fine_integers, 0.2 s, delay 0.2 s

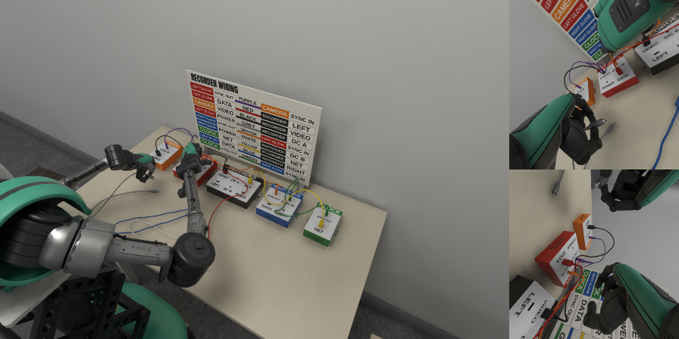R 594 -121 153, 82 -10 -56, 13 99 0, 15, tips 17 26 106, 17 69 108, 6 44 74, -10 40 66, -21 39 59. L 426 17 125, -3 10 -99, -96 -27 0, 0, tips 17 -36 105, 19 -56 108, 7 -45 62, -10 -42 56, -22 -42 51. Base. Camera -28 -717 917, 61 36 -70, 50 -86 -1
59366,-12061,15273,1382,21660,-682,1508,1681,2605,10647,1724,6856,10777,640,4371,7380,-974,4048,6577,-2148,3907,5933,42555,1700,12497,-24549,18531,1253,0,1704,-3571,10550,1912,-5618,10800,678,-4520,6238,-1013,-4241,5615,-2191,-4163,5119,0,0,0

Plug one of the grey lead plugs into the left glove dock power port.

59354,-12052,15295,1369,21538,-700,1529,1685,2542,10708,1720,6824,10822,641,4376,7371,-975,4047,6586,-2099,3899,5930,47002,1994,13822,-18233,21543,3660,0,1843,-4593,10062,2063,-4615,10249,681,-4444,6286,-1062,-4196,5659,-2153,-4163,5112,-3,-3,0
